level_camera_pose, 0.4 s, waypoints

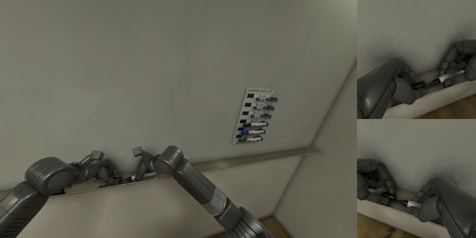R -147 416 390, -51 85 -12, -27 -3 96, 3, tips 16 33 125, 16 59 126, 6 44 67, -10 42 59, -21 41 54. L -222 416 370, 50 85 17, 27 3 -96, 6, tips 16 -31 124, 16 -61 126, 7 -44 66, -10 -42 59, -22 -41 54. Base. Head -17 6. Camera 1231, 3 35 94, 100 -8 0
R463604347449585488473497596003t500500500i500500500m500500500r500500500l500500500 L445604342550585517527503404006t500500500i500500500m500500500r500500500l500500500 B500500500 E500500

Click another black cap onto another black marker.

R462604347448585492481498598000t500506498i501494498l501499500 L446604342549585517527503404000t500496499i501505499m500500499
